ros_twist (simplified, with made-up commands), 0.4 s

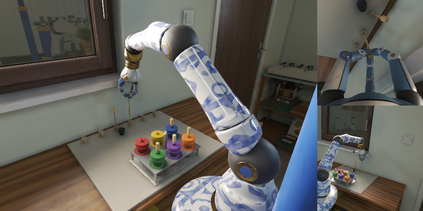R 677 -40 182, 28 1 -96, 96 2 28, 6, tips 0 -10 145, 10 6 145, -10 5 145. Base. Camera -76 410 522, 69 -59 -42, -65 -76 0

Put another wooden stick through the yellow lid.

twist: {linear: {x: -0.150, y: 0.023, z: 0.096}, angular: {x: 0.01, y: 0.03, z: 0.34}}
gripper: {position: 0.022}
thumb: {thumb_x: 0.000, thumb_y: 0.003, thumb_z: -0.002}
index: {index_x: -0.003, index_y: -0.003, index_z: -0.005}
middle: {middle_x: 0.006, middle_y: -0.001, middle_z: -0.006}
cmd_vel: {linear: {x: 0.000, y: 0.000}, angular: {z: 0.000}}
